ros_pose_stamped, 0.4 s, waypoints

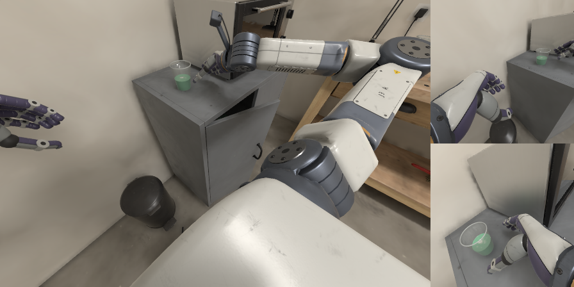R 513 -431 974, 69 37 -62, 47 -88 0, 96, tips 15 -12 123, 21 106 124, 4 106 125, -13 107 122, -28 104 102. L 484 11 1012, -2 -55 -84, -90 38 -23, 50, tips 15 -14 124, 21 -79 125, 4 -79 125, -12 -80 122, -27 -82 109. Base. Camera 101 -57 1218, 43 -48 -77, -74 -67 0
right_pose: {position: {x: 0.5134, y: -0.4305, z: 0.9743}, orientation: {x: -0.873, y: -0.219, z: -0.423, w: 0.104}}
right_gripper: {position: 0.0960}
right_thumb: {thumb_x: 0.0150, thumb_y: -0.0121, thumb_z: 0.1231}
right_index: {index_x: 0.0211, index_y: 0.1057, index_z: 0.1242}
right_middle: {middle_x: 0.0040, middle_y: 0.1063, middle_z: 0.1253}
right_ring: {ring_x: -0.0125, ring_y: 0.1067, ring_z: 0.1216}
right_little: {little_x: -0.0281, little_y: 0.1044, little_z: 0.1022}
left_pose: {position: {x: 0.4835, y: 0.0107, z: 1.0122}, orientation: {x: 0.504, y: -0.815, z: 0.238, w: 0.160}}
left_gripper: {position: 0.0500}
left_thumb: {thumb_x: 0.0150, thumb_y: -0.0142, thumb_z: 0.1241}
left_index: {index_x: 0.0210, index_y: -0.0792, index_z: 0.1251}
left_middle: {middle_x: 0.0041, middle_y: -0.0792, middle_z: 0.1249}
left_ring: {ring_x: -0.0124, ring_y: -0.0799, ring_z: 0.1217}
left_little: {little_x: -0.0272, little_y: -0.0823, little_z: 0.1090}
base: {forward: 0.0000, left: 0.0000, turn_left: 0.000}

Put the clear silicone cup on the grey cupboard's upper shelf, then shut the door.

right_pose: {position: {x: 0.5612, y: -0.4092, z: 0.9576}, orientation: {x: -0.873, y: -0.219, z: -0.422, w: 0.105}}
right_gripper: {position: 0.0943}
right_thumb: {thumb_x: 0.0149, thumb_y: -0.0071, thumb_z: 0.1240}
right_index: {index_x: 0.0211, index_y: 0.1007, index_z: 0.1252}
right_middle: {middle_x: 0.0039, middle_y: 0.1014, middle_z: 0.1253}
right_ring: {ring_x: -0.0125, ring_y: 0.1017, ring_z: 0.1216}
right_little: {little_x: -0.0281, little_y: 0.1014, little_z: 0.1042}
left_pose: {position: {x: 0.4839, y: 0.0101, z: 1.0113}, orientation: {x: 0.504, y: -0.815, z: 0.238, w: 0.160}}
left_gripper: {position: 0.0503}
left_thumb: {thumb_x: 0.0151, thumb_y: -0.0139, thumb_z: 0.1241}
left_index: {index_x: 0.0209, index_y: -0.0797, index_z: 0.1249}
left_middle: {middle_x: 0.0041, middle_y: -0.0793, middle_z: 0.1249}
left_ring: {ring_x: -0.0124, ring_y: -0.0802, ring_z: 0.1217}
left_little: {little_x: -0.0271, little_y: -0.0824, little_z: 0.1090}
